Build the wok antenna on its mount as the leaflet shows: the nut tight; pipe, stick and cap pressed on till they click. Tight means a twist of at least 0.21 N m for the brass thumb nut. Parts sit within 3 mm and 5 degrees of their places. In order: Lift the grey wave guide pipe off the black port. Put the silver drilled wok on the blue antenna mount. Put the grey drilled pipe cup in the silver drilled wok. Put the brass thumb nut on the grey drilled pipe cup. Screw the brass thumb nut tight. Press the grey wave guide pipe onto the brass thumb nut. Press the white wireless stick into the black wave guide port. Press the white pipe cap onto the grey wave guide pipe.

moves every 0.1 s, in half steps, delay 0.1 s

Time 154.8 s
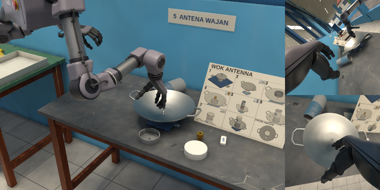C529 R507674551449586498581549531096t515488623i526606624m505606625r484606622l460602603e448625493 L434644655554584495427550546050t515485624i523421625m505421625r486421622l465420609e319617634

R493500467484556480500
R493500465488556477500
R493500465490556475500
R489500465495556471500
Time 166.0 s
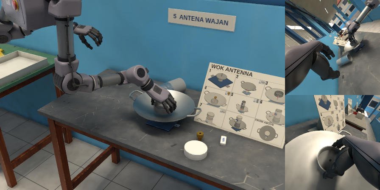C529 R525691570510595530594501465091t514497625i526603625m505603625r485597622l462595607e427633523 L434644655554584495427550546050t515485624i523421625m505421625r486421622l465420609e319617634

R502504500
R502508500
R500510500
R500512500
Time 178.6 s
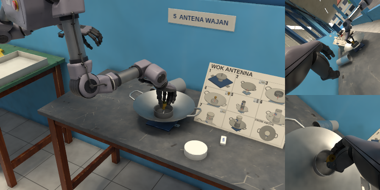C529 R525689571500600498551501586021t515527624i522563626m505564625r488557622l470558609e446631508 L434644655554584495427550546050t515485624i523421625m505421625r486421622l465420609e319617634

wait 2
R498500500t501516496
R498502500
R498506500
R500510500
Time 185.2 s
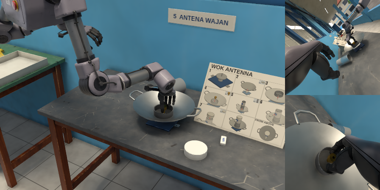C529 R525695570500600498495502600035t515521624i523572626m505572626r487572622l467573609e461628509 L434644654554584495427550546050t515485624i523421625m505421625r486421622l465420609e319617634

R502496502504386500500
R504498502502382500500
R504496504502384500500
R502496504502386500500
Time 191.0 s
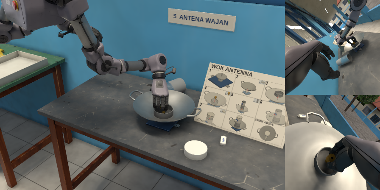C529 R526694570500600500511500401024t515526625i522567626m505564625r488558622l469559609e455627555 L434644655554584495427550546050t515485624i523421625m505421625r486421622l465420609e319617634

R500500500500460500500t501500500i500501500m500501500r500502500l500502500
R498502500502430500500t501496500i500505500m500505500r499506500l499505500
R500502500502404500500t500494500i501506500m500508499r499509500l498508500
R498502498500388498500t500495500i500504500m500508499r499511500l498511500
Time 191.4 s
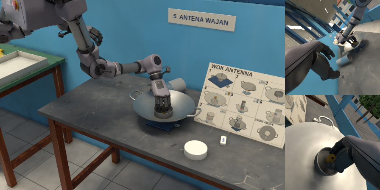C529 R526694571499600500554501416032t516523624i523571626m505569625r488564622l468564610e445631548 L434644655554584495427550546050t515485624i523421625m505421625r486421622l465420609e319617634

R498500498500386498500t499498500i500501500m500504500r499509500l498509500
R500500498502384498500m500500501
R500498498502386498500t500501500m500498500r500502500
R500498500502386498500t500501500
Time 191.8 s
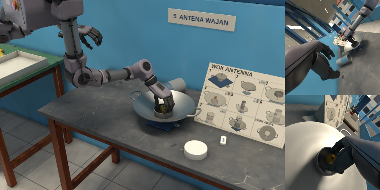C529 R526694570499600499598501480036t515521624i523572626m505573626r487572622l467573610e433633533 L434644655554584495427550546050t515485624i523421625m505421625r486421622l465420609e319617635

R500500500502384500500
R502500498502386500500
R502498498502386500500
R500498500502384500500
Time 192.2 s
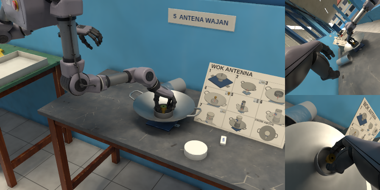C529 R526694570500600498582501557035t515522624i523572626m505572625r487572622l467573610e437633516 L434644655554584495427550546050t515485624i523421625m505421625r486421622l465420609e319617635

R500498502504384500500
R502498502504384502500
R500498500502386504500
R500498500502388504500
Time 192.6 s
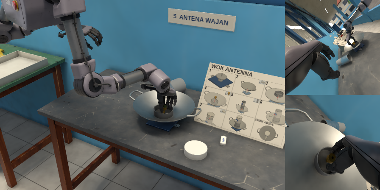C529 R526695570501600498515501599035t515522624i523572626m505572625r487572622l467573610e456629508 L434644654554584495427550546050t515485624i523421625m505421625r486421622l465420609e319617634

R500498500502386504500
R502498500502384504500
R502496502502384504500
R500498502500384504500
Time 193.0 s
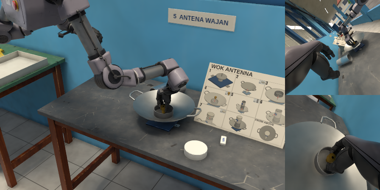C529 R526695570501600500440501580035t515522624i523572626m505572625r487572622l467573610e473625521 L434644655554584495427550546050t515485624i523421625m505421625r486421622l465420609e319617634

R498498502500390502500
R498496504500414502500
R498496502498440502500
R498498500498470502500
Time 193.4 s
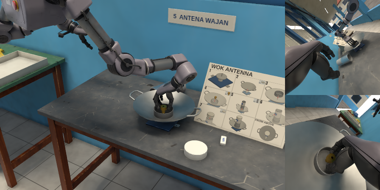C529 R526694570501600501405501530035t515522624i523572626m505572625r487572622l467573610e480621538 L434644655554584495427550546050t515485624i523421625m505421625r486421622l465420609e319617634

R498500500498488502500
hold
hold
hold
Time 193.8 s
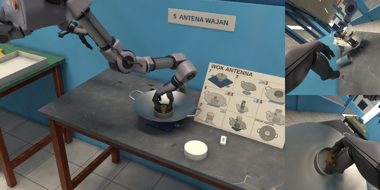C529 R526694570500600500403500525035t515522624i523572626m505572625r487572622l467573610e481620540 L434644655554584495427550546050t515485624i523421625m505421625r486421622l465420609e319617634

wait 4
Rt500504500i500496500m500497500r500496500l501497500
R498500500500502500500t500505500i499494500m500496500r501494500l501496500
Rt500505500m500496500l501495500
R500502500500502500500t500501500i499494500m500496500r501494500l501495500
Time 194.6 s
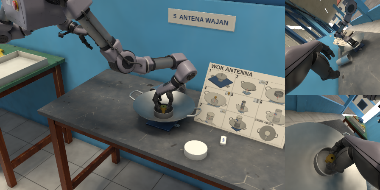C529 R525694570500600500403500525028t515525625i522567626m505568625r487567622l467569610e480621540 L434644655554584495427550546050t515485624i523421625m505421625r486421622l465420609e319617634

R500502500500502500500t500499500i499494500m500496501r501494500l501495500
R500500500500504500500i500496500m500496501r501494500l501494500
R500500500500506500500i500500499m500495500r501494500l501494500
R502500500500510500500m500494499r501494500l501494500
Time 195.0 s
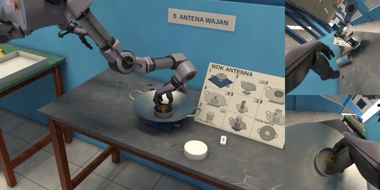C529 R525694570500600500404500528025t515523625i522564626m505564626r488560622l469562610e480621539 L434644655554584495427550546050t515485624i523421625m505421625r486421622l465420609e319617634

R502500500500524500500t500502499i500497499m500499499l501495500
R502500498500542500500t501510498i499493499m500497499
R502500496500570500500t501517496i499489498m500496498
R502500498500596500500t502521494i499487496m500493497
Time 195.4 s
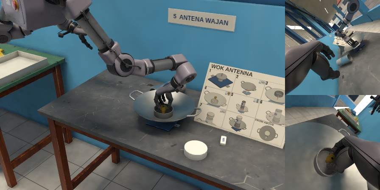C529 R525694571500600500416500554023t515526624i522564626m505564626r488556622l470558610e478623531 L434644655554584495427550546050t515485624i523421625m505421625r486421622l465420609e319617634

R500500498500612500500t502519495i499487496m500492497
R500500498500616500500i499486496
R500500498502618498500
R500500498502614498500i499487496
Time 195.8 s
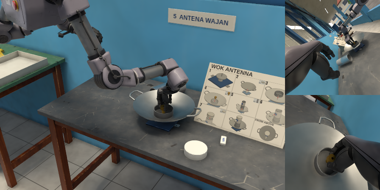C529 R525694571500600499479501598021t514527624i522563626m505564626r488556622l470558610e465627512 L434644655554584495427550546050t515485624i523421625m505421625r486421622l465420609e319617635

R500500498500616498500
R500500498500616500500
R500500498500614498500
R498500496500614498500
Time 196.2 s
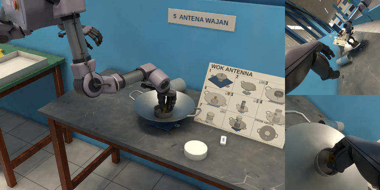C529 R526694571499600500556501583021t514527624i522564626m505564626r488556622l470558610e446631510 L434644655554584495427550546050t515485624i523421625m505421625r486421622l465420609e319617634

R498500498498614498500
R498502498498614500500
R498500498496614500500
R498500498496614500500
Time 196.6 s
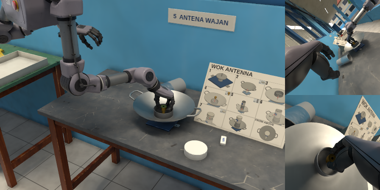C529 R526694571499600501598501517021t515527624i522564626m505564626r488556622l470558610e433634524 L434644655554584495427550546050t515485624i523421625m505421625r486421622l465420609e319617634

R496502498496616498500
R496500498496614498500
R496500500498616500500
R498500500498614502500
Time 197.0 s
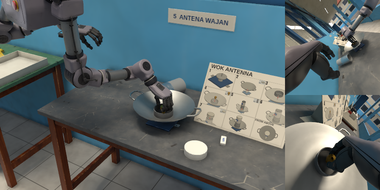C529 R526694570500600501581500441021t515527624i522564626m505564626r488556622l470558610e437633541 L434644655554584495427550546050t515485624i523421625m505421625r486421622l465420609e319617634

R498500500498614502500
R496500502498610502500
R496500500498586502500
R498498502498558502500
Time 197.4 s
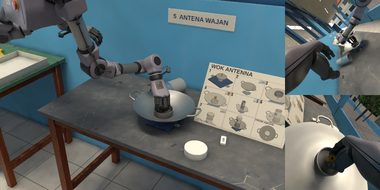C529 R526694570501600500520500402021t515527624i522564626m505564626r488556622l470558610e452628553 L434644655554584495427550546050t515485624i523421625m505421625r486421622l465420609e319617634

R498498502500530502500
R498500502500512502500
hold
hold
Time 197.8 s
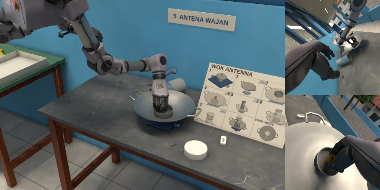C529 R526694570501600500506500400021t515527624i522564626m505564626r488556622l470558610e456627555 L434644655554584495427550546050t515485624i523421625m505421625r486421622l465420609e319617634

R498500502500498502500t502513497i499489497m500494498
R498500502500496502500t501504499i500496499m500498499
R496500502500492500500t500499500i500501500m500501500
R496502502500488500500r500501500l500501500
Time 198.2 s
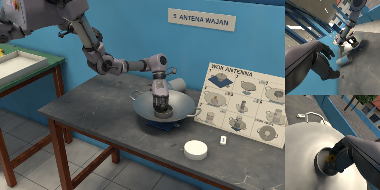C529 R526694570500600500508500400023t515526624i522564626m505564626r488556622l470558610e456627555 L434644655554584495427550546050t515485624i523421625m505421625r486421622l465420609e319617634

R498502502500476500500i500501500m500501500r500502500l500502500
R498502500500460500500t500499500m500501500
R498502500502430500500t499497500i500502500m500503500r500504500l499504500
R498500500502404500500t500493500i501507499m500507499r499508500l499507500
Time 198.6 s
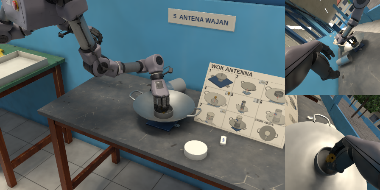C529 R526695571500600500537500407027t515525624i522567626m505567626r488558622l469560610e449630551 L434644655554584495427550546050t515485624i523421625m505421625r486421622l465420609e319617634

R498500498500388500500t500495500i501508499r499510500l498507500
R500500498500386498500t500498500i500505499m500504499r499511500l498508500
R502500498500384498500t500501500i500501500r499508500l498508500
R502498498502386498500i500498500
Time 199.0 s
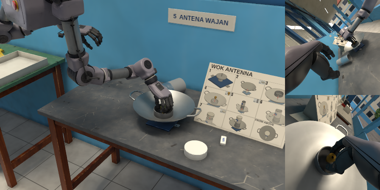C529 R525695571499600499592501460037t515521624i523574625m505572625r487570622l467569610e435633537 L434644655554584495427550546050t515485624i523421625m505421625r486421622l465420609e319617635

R500498498502384498500
R500498498502386498500
R502498500502384498500m500499500
R502498500502386500500
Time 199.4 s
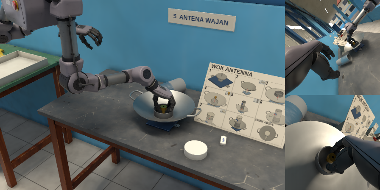C529 R525695570500600499592501540036t515521624i523572625m505572625r487572622l467573610e434633520 L434644655554584495427550546050t515485624i523421625m505421625r486421622l465420609e319617635

R502498500502386500500
R502498500502382500500
R502496500504384502500
R502496500504386502500
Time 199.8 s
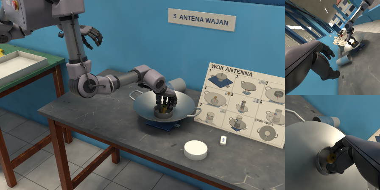C529 R525695570501600498534501594035t515521624i523572625m505572625r487572622l467573610e450630508 L434644655554584495427550546050t515485624i523421625m505421625r486421622l465420609e319617634

R502496500502388502500
R502498500502384502500
R502498502502384504500
R502496502502384504500
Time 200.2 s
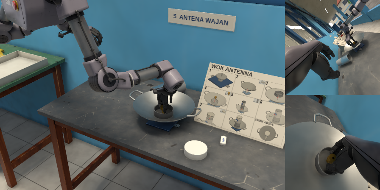C529 R525695570501600500457501590035t515521624i523572625m505572625r487572622l467573610e469626516 L434644655554584495427550546050t515485624i523421625m505421625r486421622l465420609e319617634

R502496502500384502500
R500498502500386502500
R500498502498412502500
R498496500498442502500
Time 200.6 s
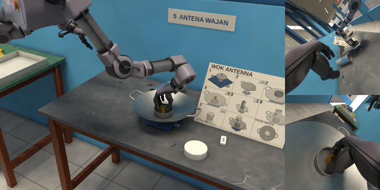C529 R525695571501600501407500538035t515521624i523572625m505572625r487572622l467573610e479622536 L434644655554584495427550546050t515485624i523421625m505421625r486421622l465420609e319617634

R498498498498468502500
R500498498
hold
hold
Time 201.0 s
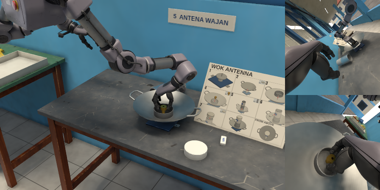C529 R525695570500600500403500525035t515521624i523572625m505572625r487572622l467573610e481620540 L434644655554584495427550546050t515485624i523421625m505421625r486421622l465420609e319617634

Rt500502500i500498500m500499500r500497500l500499500
R500500500500502500500t500505500i500495500m500496500r501494500l501496500
hold
R500500500500502500500t500504500i500495500m500496500r501494500l501496500
R500500500500504500500t500499500i500495500m500496500r501494500l501495500
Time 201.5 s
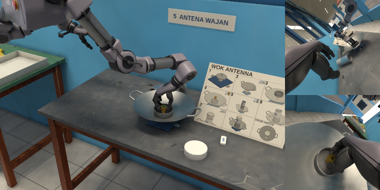C529 R525694570500600500403500526027t515525624i522567625m505568625r488566622l467569610e481620540 L434644655554584495427550546050t515485624i523421625m505421625r486421622l465420609e319617634

Rt500499500i500495500m500496500r501494500l501495500
R500502500500506500500i499495500m500496500r501494499l501494500
R500500500500510500500i500500499m500496500r501494499l501494500
R500500500500524500500i500501500m500496501r501494500l501494500
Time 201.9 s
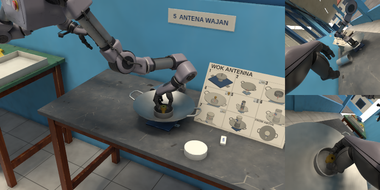C529 R525695571500600500405500530025t515524625i522564626m505563625r488559621l469562610e480621539 L434644655554584495427550546050t515485624i523421625m505421625r486421622l465420609e319617634

R500500498500540500500m500495500l501494500
R502502498498570500500t501509498i500494499m500499499r500501500l500498500
R500502498500596500500t502517496i499490497m500497497
R500500496500612500500t502522494i499488496m500495497
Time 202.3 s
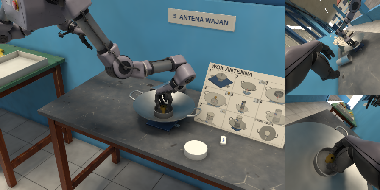C529 R526695571500600499428501569023t514525624i522564626m505563625r488557622l470558610e475624526 L434644655554584495427550546050t515485624i523421625m505421625r486421622l465420609e319617635

R498500496502614500500
R498500498502614500500i499487496m500492497r500499500
R498500498500614498500t504519495
R498500498500616498500
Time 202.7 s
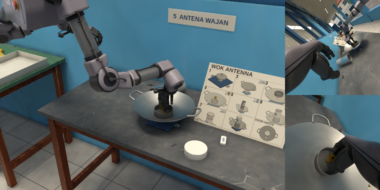C529 R525695571499600499499501600022t513527624i522564625m505564626r488557621l470558610e460628509 L434644655554584495427550546050t515485624i523421625m505421625r486421622l465420609e319617635

R498500498500616498500
R498500498500614498500
R498500498500616498500
R498500498500616498500
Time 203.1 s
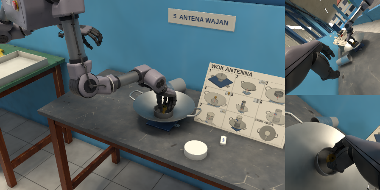C529 R526695571499600500571501570021t514528624i522564626m505564626r488556621l470558610e441632512 L434644655554584495427550546050t515485624i523421625m505421625r486421622l465420609e319617634

R498500500498614498500
R498500500496614500500
R498500500496616500500
R498500500498616500500
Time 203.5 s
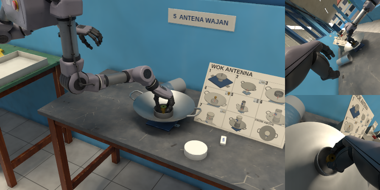C529 R526695571499600501600501496022t515528624i522564626m505564626r488556621l470558610e433634529 L434644655554584495427550546050t515485624i523421625m505421625r486421622l465420609e319617634

R498500500498612498500
R498500500496614500500
R498500500496618502500
R498500500498614502500
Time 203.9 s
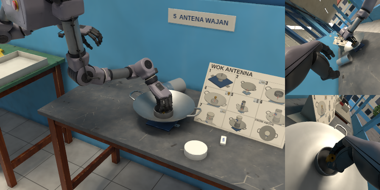C529 R526695570500600501567501426021t515527624i522564626m505564626r488556621l470558610e441632545 L434644655554584495427550546050t515485624i523421625m505421625r486421622l465420609e319617634

R498498500498610502500
R498498500498588502500
R498498500498562502500
R498498500498532502500
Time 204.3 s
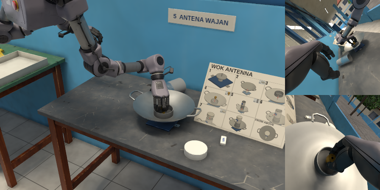C529 R526695570501600501511501401022t515527624i522564626m505564626r488556621l470558610e455628554 L434644655554584495427550546050t515485624i523421625m505421625r486421622l465420609e319617634

Rt502512497i499490497
hold
Rt502514496i499489497
R498498502500500500500t501512497i499492498m500494498
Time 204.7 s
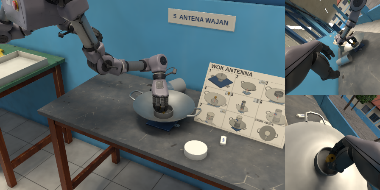C529 R526695570500600500507500400022t515526624i522564626m505563625r488556621l470558610e456627555 L434644655554584495427550546050t515485624i523421625m505421625r486421622l465420609e319617634

R498500502500498500500t500504499i500497499m500498499
R498500502500496500500t499500500i500501500m500501500
R498500502500492500500t500499500r500501500l500501500
R498500502500488500500i500501500m500501500r500502500l500502500
R498500500500476500500t500499500m500501500
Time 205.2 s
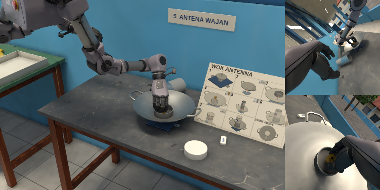C529 R526695570500600500510500401025t515525624i522566626m505565626r488557621l470559610e455627555 L434644655554584495427550546050t515485624i523421625m505421625r486421622l465420609e319617634

R500500500500460500500t500497500i500502500m500503500r500504500l499504500
R500502500500430500500t500494499i501507499m500507499r499509500l499507500
R500502500500406500500t500496500r499511500l498510500
R498502498500392500500t500499500i500504500r499511500l498510500
